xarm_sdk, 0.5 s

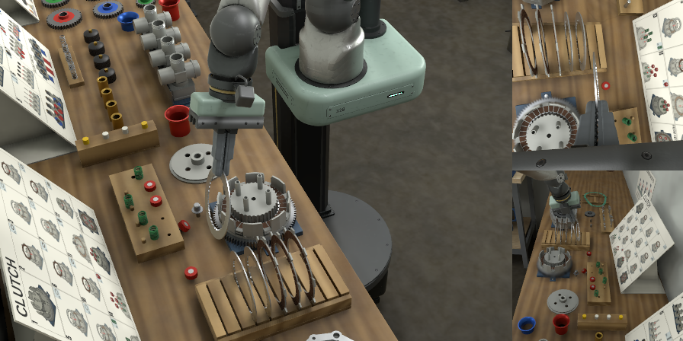R 436 -387 221, 31 -29 -91, -5 -96 29, 1. Base. Camera 1283 -608 1024, -69 23 -68, 36 93 -5
arm.set_servo_cartesian([436.0, -386.9, 221.0, 162.3, -18.0, 2.7])
arm.set_gripper_position(11)
base.move(0.0, 0.0, 0.0)

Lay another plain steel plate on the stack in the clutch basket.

arm.set_servo_cartesian([410.5, -329.3, 201.1, 138.5, -10.4, 3.6])
arm.set_gripper_position(1)
base.move(0.2, 0.0, 0.0)
